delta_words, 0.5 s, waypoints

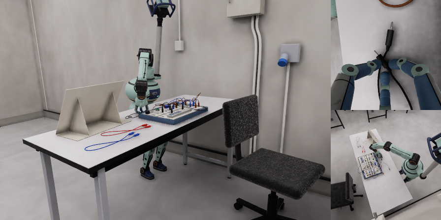R -190 408 1701, -11 82 57, 15 58 -80, 17, tips 0 -18 147, 15 6 146, -15 6 146. Base. Camera 1174, -1 23 97, 100 3 0

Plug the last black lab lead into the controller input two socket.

R down 3 away 1 tipaway 0 open 7t500500499i501510502m499510502 B500500500
